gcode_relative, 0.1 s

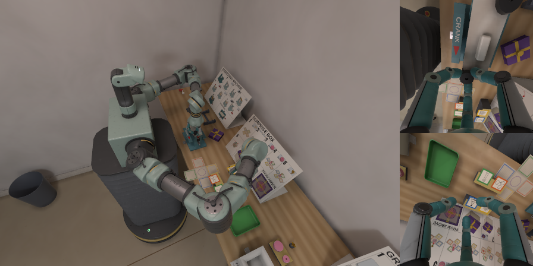R 463 -339 221, 0 0 -100, 0 100 0, 44, tips 0 -30 146, 26 15 147, -26 15 147. L 355 64 150, 1 1 -100, 72 70 1, 20, tips 0 17 145, 13 -10 145, -19 -7 146. Base. Camera 122 -667 1008, 22 63 -75, 96 -29 4

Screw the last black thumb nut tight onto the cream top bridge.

T1 G91 G1 X0.1 Y0.4 Z0.1 A0.0 B0.0 C0.0 S44.0
T2 G91 G1 X0.2 Y0.8 Z-0.4 A0.0 B0.0 C-11.5 S5.2
T2 M100 (thumb) 0.0 -2.4 -2.4
T2 M100 (index) -3.0 1.7 -3.3
T2 M100 (middle) 3.5 1.7 -4.1
